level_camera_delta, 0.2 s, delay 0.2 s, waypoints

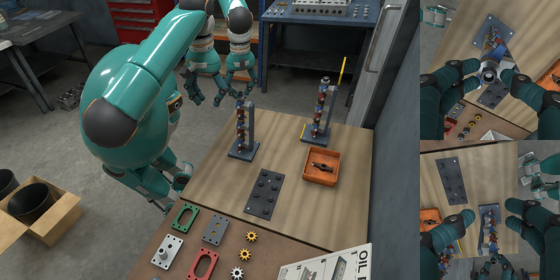R -46 402 596, 0 100 0, -87 0 49, 33, tips 0 -26 145, 12 25 147, -12 25 147. L 55 500 773, -1 100 0, 100 1 9, 22, tips 0 20 145, 12 -19 147, -12 -19 147. Base. Camera 780, -7 68 73, 100 10 0

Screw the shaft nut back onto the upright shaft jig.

R500500500500499500499t500500500i500500500m500500500 L500500501501407501488t500494500i500507500m500506500 B500500500
